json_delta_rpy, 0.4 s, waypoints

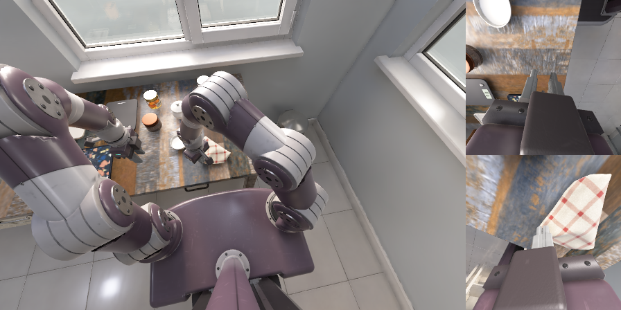R 353 70 803, 2 -1 -100, 68 -74 2, 1. L 356 290 913, 0 0 -100, -98 18 0, 26. Base. Camera 4 -10 1504, 44 -8 -89, -18 -98 0

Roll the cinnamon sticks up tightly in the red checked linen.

{"right": {"position": {"x": -21.6, "y": 24.1, "z": -16.6}, "rotation": {"roll": 0.4, "pitch": 0.3, "yaw": 0.0}, "grip": 0.17}, "left": {"position": {"x": 0.1, "y": 0.2, "z": -0.2}}, "base": {"forward": 0.0, "left": -0.1, "turn_left": 0.0}}
